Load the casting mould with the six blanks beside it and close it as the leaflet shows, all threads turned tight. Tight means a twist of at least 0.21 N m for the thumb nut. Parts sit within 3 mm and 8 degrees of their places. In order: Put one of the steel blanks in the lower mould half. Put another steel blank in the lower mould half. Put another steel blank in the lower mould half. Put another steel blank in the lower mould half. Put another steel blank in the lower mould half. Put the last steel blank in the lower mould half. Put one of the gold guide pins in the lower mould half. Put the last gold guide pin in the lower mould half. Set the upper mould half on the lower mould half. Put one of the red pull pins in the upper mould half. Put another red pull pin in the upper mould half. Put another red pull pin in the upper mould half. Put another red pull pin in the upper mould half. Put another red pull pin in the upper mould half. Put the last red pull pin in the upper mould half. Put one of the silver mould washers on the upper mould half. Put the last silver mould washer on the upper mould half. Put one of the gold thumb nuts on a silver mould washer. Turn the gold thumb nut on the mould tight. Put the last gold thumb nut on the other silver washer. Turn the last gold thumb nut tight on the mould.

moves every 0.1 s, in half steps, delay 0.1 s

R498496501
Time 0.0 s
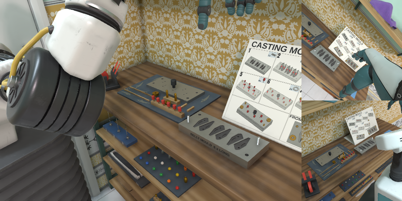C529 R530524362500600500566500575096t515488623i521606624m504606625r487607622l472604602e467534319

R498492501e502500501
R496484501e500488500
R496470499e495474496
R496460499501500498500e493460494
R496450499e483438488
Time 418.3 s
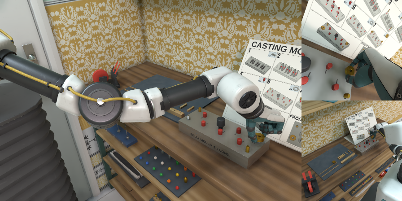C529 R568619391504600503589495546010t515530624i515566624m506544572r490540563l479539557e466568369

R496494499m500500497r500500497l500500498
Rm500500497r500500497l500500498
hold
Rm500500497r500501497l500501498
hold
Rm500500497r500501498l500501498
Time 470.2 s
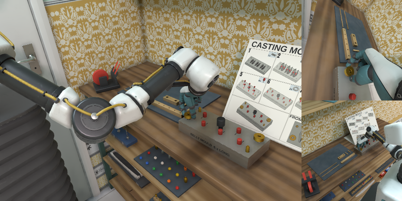C529 R522618428499600502484498599005t502533624i528561626m507544572r490541565l478540559e460577367

Rt511503499i492496498
Rt511504499i492495498
Rt510506498i494493498
Rt509507498
Rt505499500i498501500
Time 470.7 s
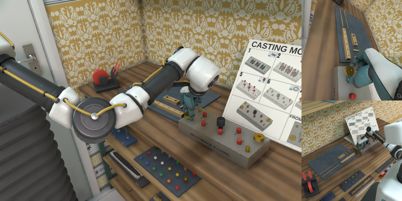C529 R522618428499600502484498599013t512527625i517566625m507544572r490541565l478540559e460577367

Rt503496500i499504500
Rt501495500i499504500
Rt495497500i504503500
Rt488501500i511499500
Rt483506500i516495500
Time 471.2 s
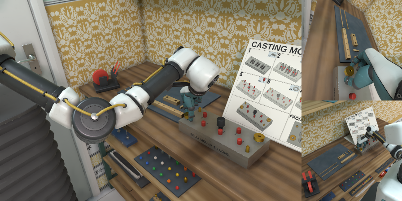C529 R522618428499600502484498599020t514523625i517570626m507544572r490541565l478540559e460577366

Rt485508499i514492499
Rt493508499i506492499
Rt501509500i498492499
Rt506509500i494491499
Rt508506500
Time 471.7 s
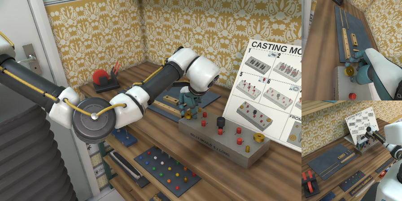C529 R522618428499600502484498599004t499534624i531560625m507544572r490541565l478540559e460577366

Rt507504500i496494498
R498498499t507503500i495495498
Rt508502499i494496497
Rt510502499i493496498
Rt511503499i492496498
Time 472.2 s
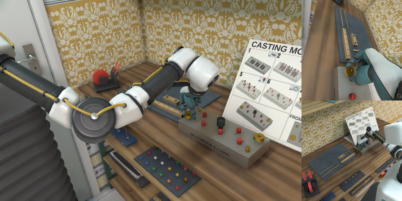C529 R522618428499600502484498599006t502532625i527562625m507544572r490541565l478540559e460577367

Rt511504499i492495498
Rt511506498i493494498
Rt510507498
Rt506500500i498500500
Rt504497500i499503500
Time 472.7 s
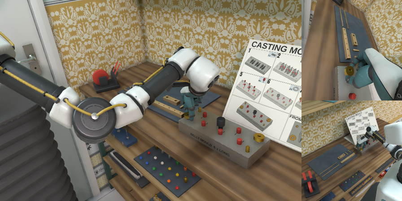C529 R523618428499600502484498599013t514527625i515566625m507544572r490541565l478540559e460577367

Rt503496500i499504500
Rt499497500i501503500
Rt491499500i508501500
Rt484504500i514496500
Rt483508500i515493500
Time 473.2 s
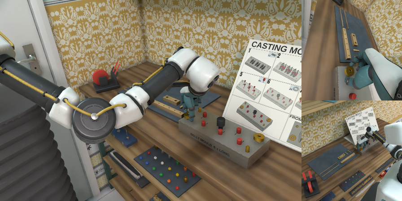C529 R522618428499600502484498599019t511523625i520570626m507544572r490541565l478540559e460577366

Rt490509499i510492499
Rt499509499i502492499
Rt505509499i496491498
Rt507508500i494491499
Rt507504500i495494498
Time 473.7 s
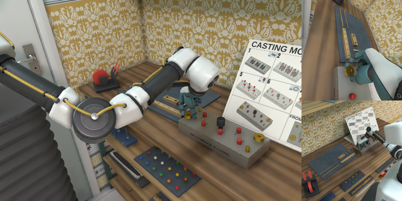C529 R522618428499600502484498599003t500534624i531560625m507544572r490541565l478540559e460577367

Ri495495498
Rt508503500i494495498
Rt510502499i493496498
Rt511502499i492495498
Rt512503499i492495498
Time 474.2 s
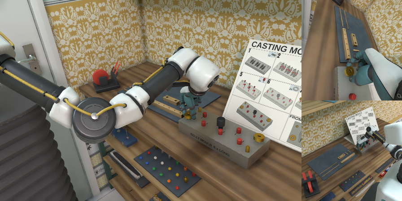C529 R522618428499600502484498599008t504531624i525564626m507544572r490541565l478540559e460577367

Rt512505499i493494498
Rt511506498i495493498
hold
Rt504498500i498501500
Rt503495500i499504500
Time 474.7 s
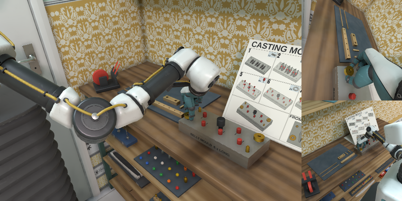C529 R523618428499600502484498599013t514527624i515566625m507544572r490541565l478540559e460577367

Rt502495500
Rt495497500i505502500
Rt487502500i513498500
Rt483507500i516494500
Rt487509500i512492499
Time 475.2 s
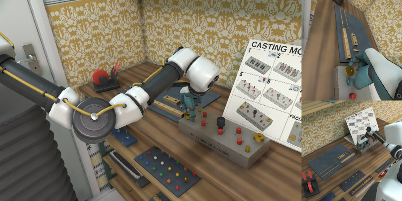C529 R522618428499600502484498599018t507524625i524569626m507544572r490541565l478540559e460577366

Rt495509500i504492499
Rt503509500i498492499
Rt507509499i495491498
Rt507505500i495493499
Rt507503500i495494498
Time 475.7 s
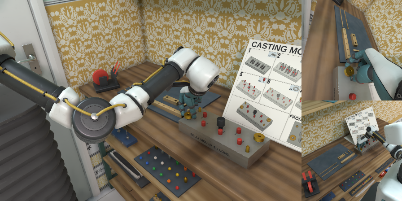C529 R522618428499600502484498599003t500534625i531560625m507544572r490541565l478540559e460577367

Rt507502500i494495498
Rt508503499i493495498
Rt510503499i493496498
Rt511503498i493495497
Rt511505498i493494497
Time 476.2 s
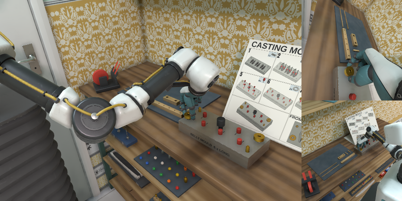C529 R522618428499600502484498599009t506530625i524564626m507544572r490541565l478540559e460577367

Rt510506498i493493498
Rt508507498
Rt504499500i497500500
Rt503496500i499503500
Rt502495500i500504500
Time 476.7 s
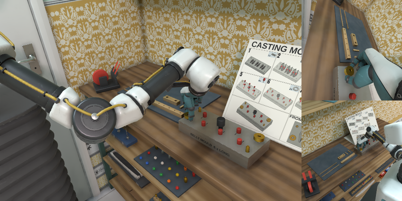C529 R522618428499600502484498599014t516526624i515567625m507544572r490541565l478540559e460577367

Rt497496500i503503500
Rt489500500i509500500
Rt484505500i515496500
Rt484508500i515493500
Rt492509500i508492500
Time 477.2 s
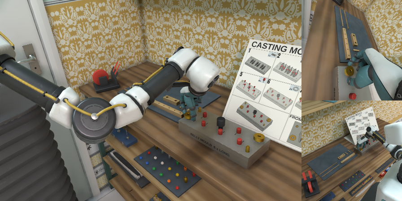C529 R522618428499600502484498599016t503525625i528567626m507544572r490541565l478540559e460577367

Rt500509500i500492499
Rt506509499i495491498
Rt507508499i495492498
Rt506503500i495494499
Rt507502500i495495498
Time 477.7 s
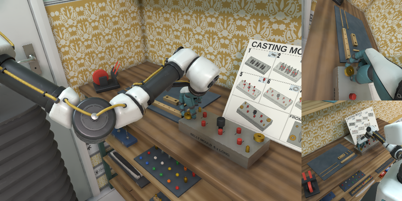C529 R522618428499600502484498599002t501535624i530560625m507544572r490541565l478540559e460577367

Rt508502500i494496498
Rt509502499i493496498
Rt510503499i492496498
Rt511504498i492495497
Rt511506498i494494497
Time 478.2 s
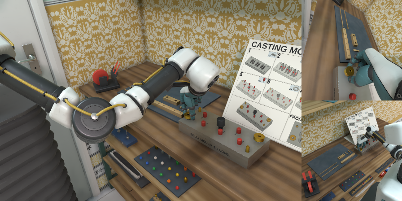C529 R522618428499600502484498599010t507529625i522564626m507544572r490541565l478540559e460577367

Rt510507498i496493498
hold
Rt503498500i498502500
Rt502495500i499505500
Rt499495500
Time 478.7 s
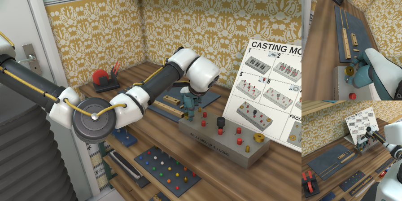C529 R522618428499600502484498599015t516526625i515567625m507544572r490541565l478540559e460577367

Rt492498500i506502500
Rt485503500i513497500
Rt483507500i516493500
Rt489509500i511492500
Rt497509499i503492499
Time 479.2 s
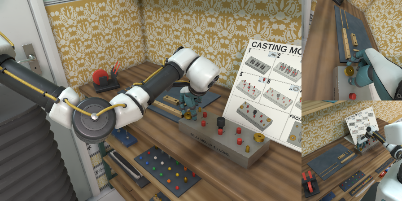C529 R522618428499600502484498599015t502525625i528567626m507544572r490541565l478540559e460577367

Rt504509499i497491498
Rt507509499i495491498
Rt507504500i495494499
Rt507503500
Rt508503500i495496498
Rt509502499i493496497
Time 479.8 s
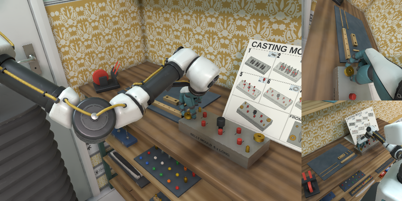C529 R522618428499600502484498599004t501534624i529560626m507544572r490541565l478540559e460577367

Rt510502499i492496498
Rt511503499i492495498
Rt511505498i493494498
Rt510507498i494493498
Rt509508498i497493498
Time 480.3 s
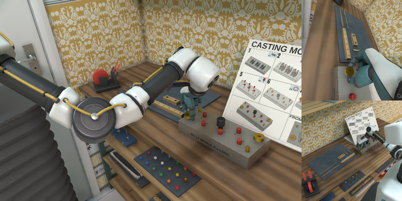C529 R522618428499600502484498599012t509527625i519565625m507544572r490541565l478540559e460577367

Rt505499500i498501500
Rt503496500i499504500
Rt502496500i499504500
Rt496497500i504503500
Rt488501500i511499500
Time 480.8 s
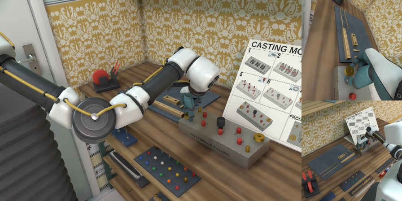C529 R522618428499600502484498599018t516524625i515569625m507544572r490541565l478540559e460577366

Rt483506500i516495500
Rt485508500i514492500
Rt493509499i506492499
Rt502509499i498492498
Rt507509499i494491498
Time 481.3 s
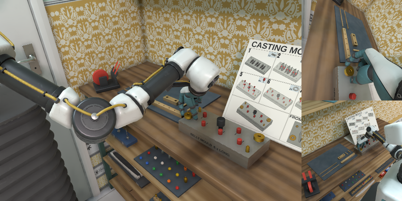C529 R522618428499600502484498599009t497530625i533562625m507544572r490541565l478540559e460577367

Rt508505500
Ri496494499
Rt508503500i495495498
Rt509502500i494495498
Rt510502499i493496498
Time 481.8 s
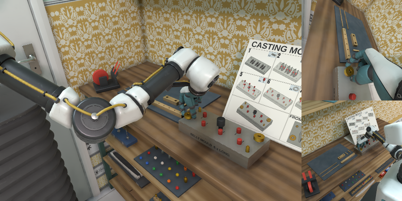C529 R522618428499600502484498599004t501534624i529561626m507544572r490541565l478540559e460577367

Rt511503499i492495498
Rt512504499i492494498
Rt511505499i493493498
Rt510506498
Rt506499500i497500500
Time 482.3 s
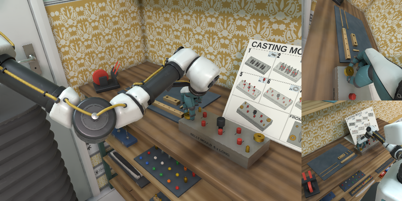C529 R523618428499600502484498599012t511528625i517566626m507544572r490541565l478540559e460577367

Rt505497500i499503500
Rt503495500i499504500
Rt499496499i502503499
Rt491499500i508501500
R498498501t484504500i514496500
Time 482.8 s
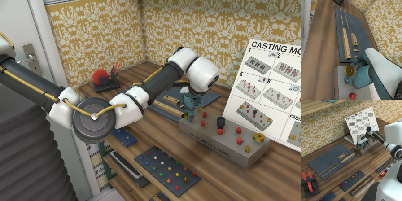C529 R522618428499600502484498599019t516523624i515570625m507544572r490541565l478540559e460577366

Rt483508500i515493500
Rt490509500i509492499
Rt499509500i502492499
Rt505509500i496491499
Rt507508499i494491498
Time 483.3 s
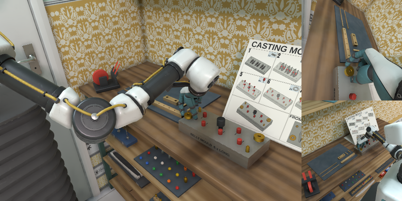C529 R522618428499600502484498599006t498532625i532562625m507544572r490541565l478540559e460577367

Rt507504500i495494499
Rt507503500i495495498
Rt509502500i495495498
Rt510503499i494495497
Rt511503498i493495497
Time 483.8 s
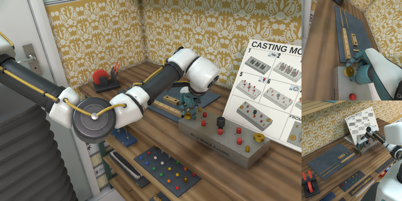C529 R522618428499600502484498599006t502532625i528562626m507544572r490541565l478540559e460577367

Rt511504498i492495497
Rt510505498i492494498
R496494499t509506498
Rt508507499
Rt504498500i498501500
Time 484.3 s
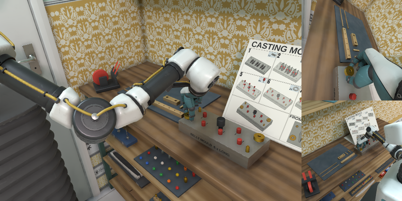C529 R522618428499600502484498599013t513528624i516566625m507544572r490541565l478540559e460577367

Rt503495500i499504500
Rt501495500i499504500
Rt494497500i505503500
Rt486502500i512498500
Rt483507500i516494500
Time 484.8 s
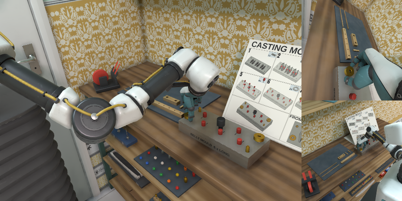C529 R522618428499600502484498599020t515522624i516570625m507544572r490541565l478540559e460577367

Rt487509500i512492500
Rt496509500i505492500
Rt503509500i498492499
Rt507509499i495491498
Rt507505500i495494498
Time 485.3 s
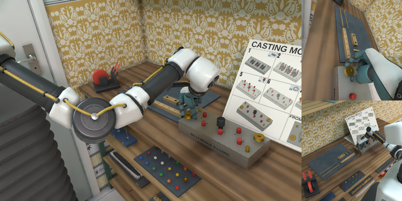C529 R522618428499600502484498599004t499533625i532560625m507544572r490541565l478540559e460577367

Ri495495498
Rt507502499i495496498
Rt508502499i494496498
Rt510502499i493496498
Rt511503499i493496498
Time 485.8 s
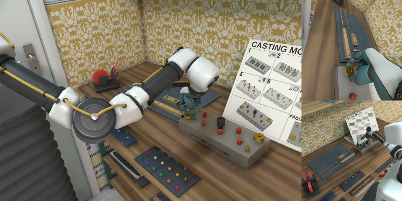C529 R522618428499600502484498599006t503532624i527562625m507544572r490541565l478540559e460577367

Rt511504498i493495498
Rt510506498i493494498
Rt509507498
Rt505499500i497501500
Rt503497500i499504500
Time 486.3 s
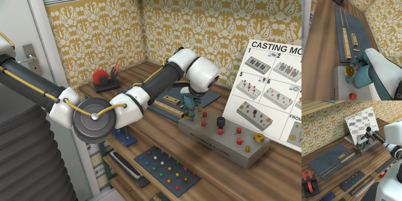C529 R522618428499600502484498599013t514527624i515565625m507544572r490541565l478540559e460577367

Rt501496500i499505500
Rt497497500i503503500
Rt489500500i509500500
Rt483504500i515495500
Rt484508500i515492500
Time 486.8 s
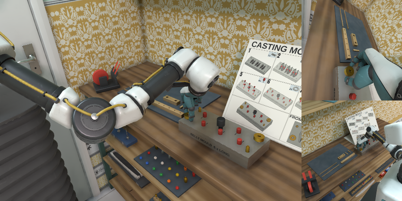C529 R522618428499600502484498599019t512523625i519570625m507544572r490541565l478540559e460577367

Rt492509500i508492500
Rt501509500i500492499
Rt506509499i495491498
Rt507508499i495492498
Rt506504499i495495498
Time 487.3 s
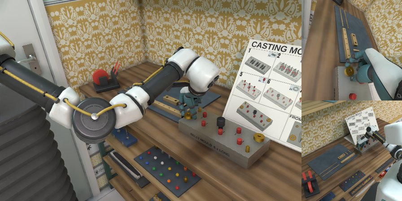C529 R522618428499600502484498599003t500534625i531560625m507544572r490541565l478540559e460577367

Rt507503500
Rt508502499i494496498
Rt509502499i493496498
Rt511503499i492496498
Rt511504499i492495498
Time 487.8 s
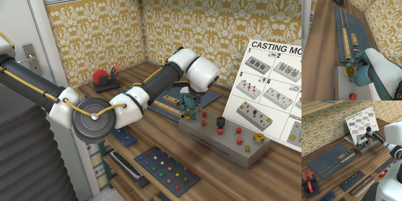C529 R522618428499600502484498599007t503532624i527562625m507544572r490541565l478540559e460577367

Rt511506498i493494498
Rt510507498
hold
Rt504498500i498502500
Rt503496500i499505500
